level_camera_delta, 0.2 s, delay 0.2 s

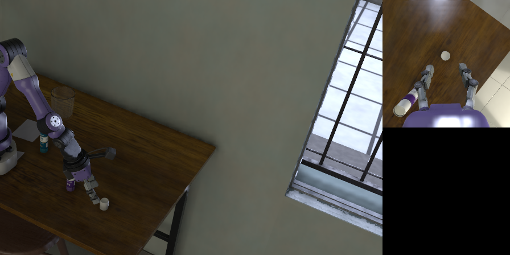R -88 1071 1148, 43 90 9, 21 0 -98, 55. Camera 1134, 10 57 81, 99 -17 0

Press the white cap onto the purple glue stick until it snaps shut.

R517525504500500500490
